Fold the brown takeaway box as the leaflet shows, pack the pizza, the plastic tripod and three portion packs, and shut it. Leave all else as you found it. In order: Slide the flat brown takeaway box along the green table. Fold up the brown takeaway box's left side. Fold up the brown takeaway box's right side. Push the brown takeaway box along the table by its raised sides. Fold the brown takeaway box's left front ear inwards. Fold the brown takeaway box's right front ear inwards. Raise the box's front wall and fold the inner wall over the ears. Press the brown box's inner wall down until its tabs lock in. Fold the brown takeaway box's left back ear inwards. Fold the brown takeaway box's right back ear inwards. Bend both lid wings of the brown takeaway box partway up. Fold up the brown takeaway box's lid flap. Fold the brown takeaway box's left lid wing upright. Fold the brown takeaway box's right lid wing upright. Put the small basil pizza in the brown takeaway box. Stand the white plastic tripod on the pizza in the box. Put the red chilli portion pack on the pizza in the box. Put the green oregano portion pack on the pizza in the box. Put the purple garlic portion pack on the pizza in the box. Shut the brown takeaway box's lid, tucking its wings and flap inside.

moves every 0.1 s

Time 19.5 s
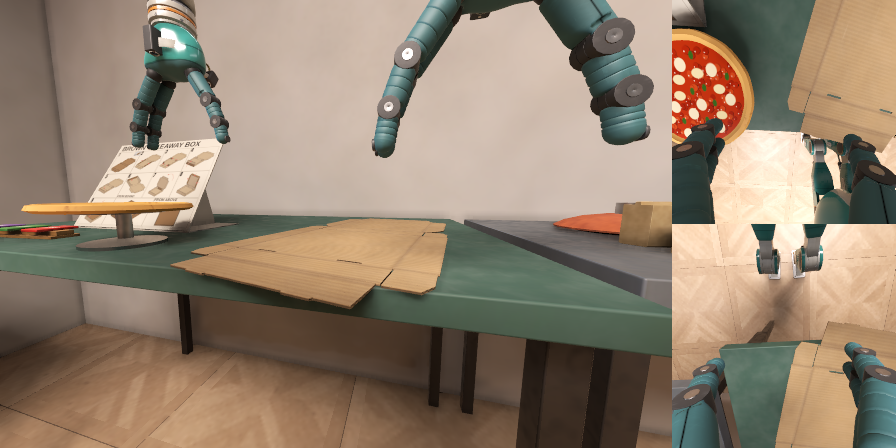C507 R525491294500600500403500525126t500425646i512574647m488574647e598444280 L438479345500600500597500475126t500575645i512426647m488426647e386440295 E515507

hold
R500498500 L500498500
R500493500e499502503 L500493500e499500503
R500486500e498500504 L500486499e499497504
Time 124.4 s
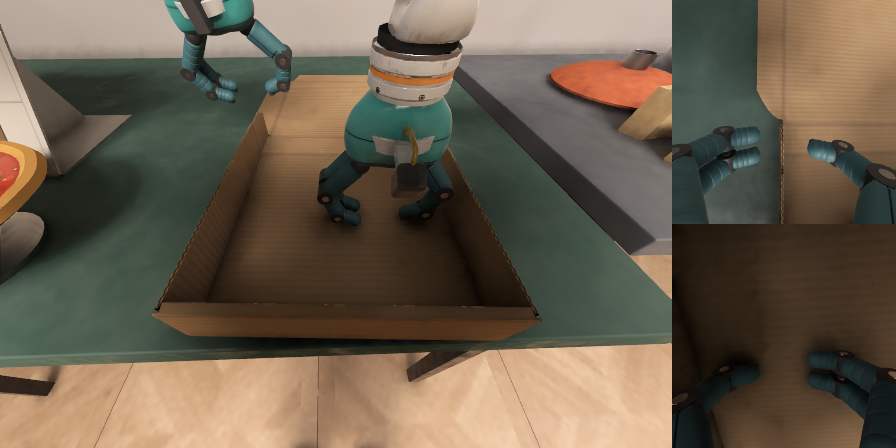C550 R510557296499600500400499502045t500468629i512530630m488530630e584483286 L466538341510595529600491495045t500531630i512469630m488470630e400479282 E500550

Rt500501502i500502503
Rm500501503
hold
hold
L500509501
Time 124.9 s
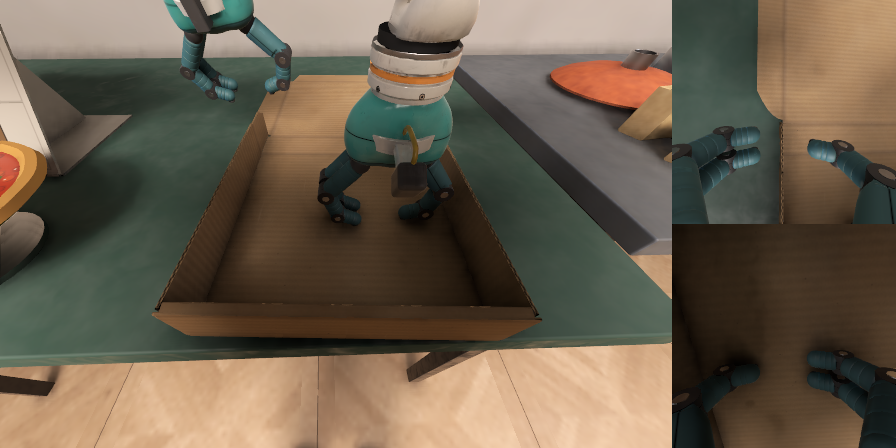C550 R510557297499600501400499502045t500468629i512530630m488530630e584483286 L466538342510595529600491495045t500531630i512469630m488470630e400478282 E500550

Rt500502502i500503503m500502502 L501518501
L501522501
L502520502
L509517501
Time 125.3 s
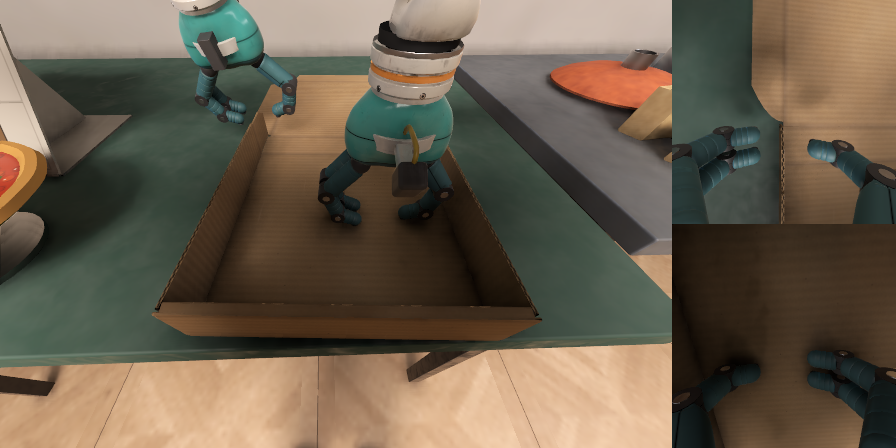C550 R510557297499600501400499502045t500468630i512530631m488530631e584483286 L468547342510595529599491495045t500531630i512469630m488470630e402483282 E500550

Rm500502502 L516514500
L520509500499503501500
L520504500498507502500
Ri500503502 L516501498498512503500
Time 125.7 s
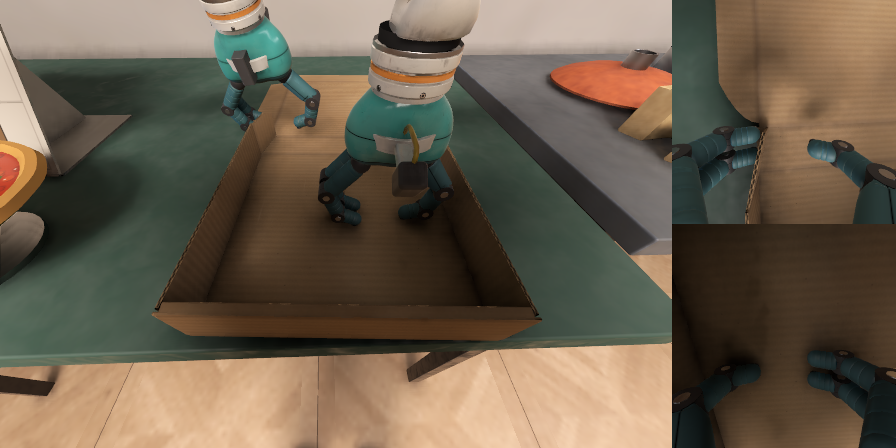C550 R510557297499600501400499502045t500469630i512530631m488530631e584483286 L476551341510596526599493488046t500531630i512469630m488468630e409485284 E500550

L513501495498515504500
Rt500501501 L511501494498516504500
Ri500504502 L511500492498516504500m500502500
L510500491498516504500
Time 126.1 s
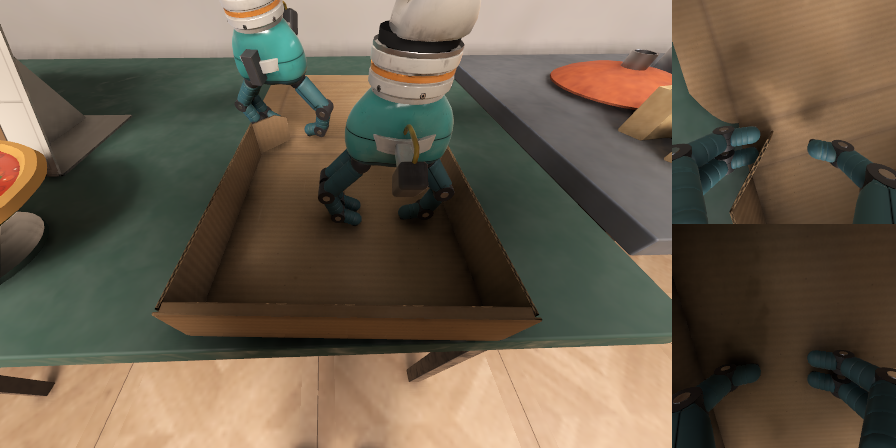C550 R511557297499600501400499502045t500469630i512530631m488530631e584483286 L480551338509597521593499464046t500531630i512469630m488468631e413484286 E500550

Rm500502502 L509501489498517504500m500503500
L507501488498517504500
L506500487498516504500m500503500
L505500486498516504500
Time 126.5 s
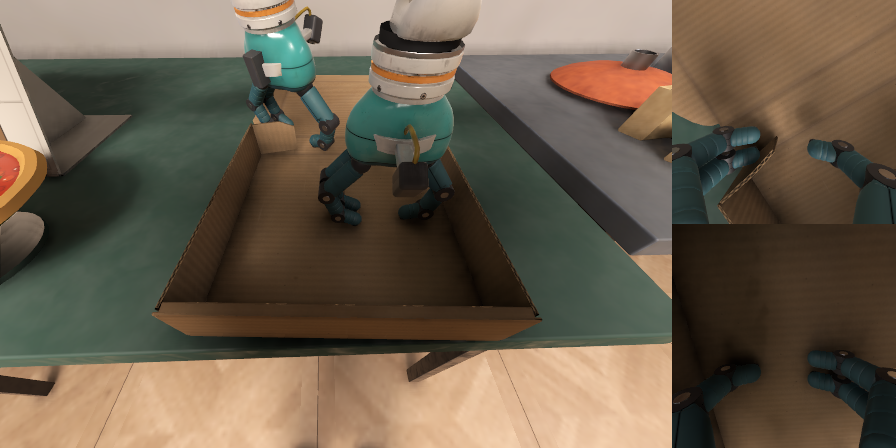C550 R511557297499600501400499502045t500469630i512530630m488531631e584483286 L484551332508598516581503442045t500531630i512469630m488469631e415483287 E500550

Rt500500501 L503501486498516503500m500503499
L501501485498516503500
Rm500502502 L499500484498516503500
L497500484497517503500
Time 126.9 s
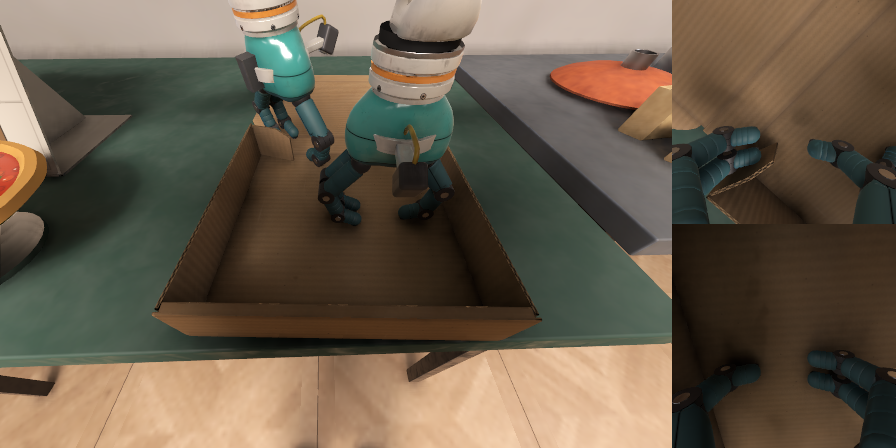C550 R510557297499600501400499502045t500469630i512530630m488531631e584483286 L484551325507599511563504423045t500531630i512469630m488470631e414481287 E500550

L495500485497516503500
Ri500504503 L493500485498516503500
L491500485498516503500
L489501486498517502500
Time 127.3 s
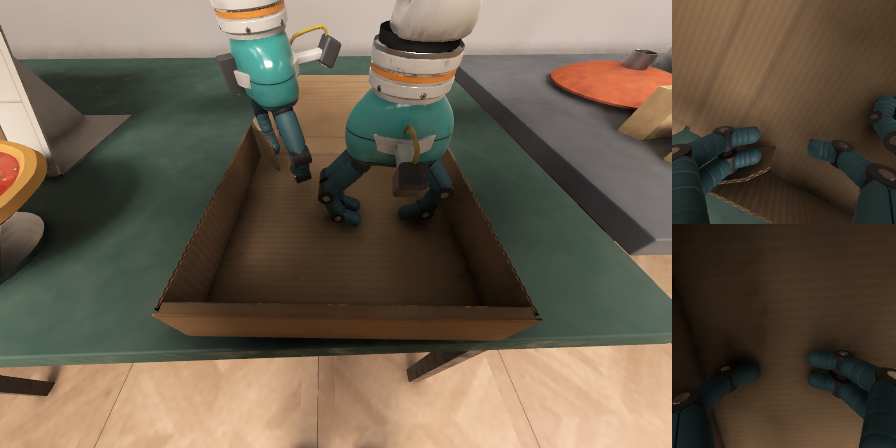C550 R510557297499600501400499502045t500469630i512530630m488531631e584483286 L481551318504600506542504409045t500531630i512469630m488471630e411480286 E500550

L486501488498517502500m500501500
Rm500503502 L485501489497516502500
L486499492498514502500
L495496499499505501500m500500499
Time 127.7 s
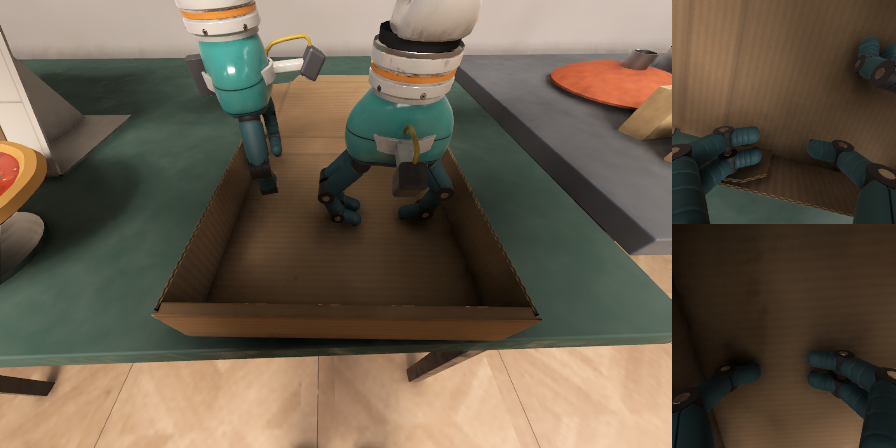C550 R510557296499600501400499501045t500469630i512530631m488531631e584483286 L475551313503600503520502402044t500531630i512469630m488471631e406478285 E500550

L506493507501496500500m500499500
Rt500499501 L512491511502491499500
L512491511502490499500
L509488509502491499500
